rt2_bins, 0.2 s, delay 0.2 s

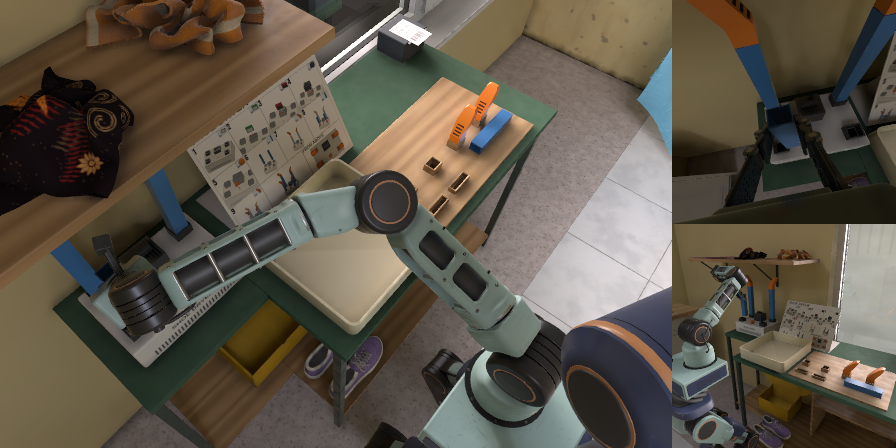R 655 354 283, 68 -3 -73, 3 -100 7, 35. Base. Camera 96 402 1095, 36 -41 -84, -75 -66 0

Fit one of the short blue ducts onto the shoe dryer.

0 128 131 125 130 128 127 211 128 128 128
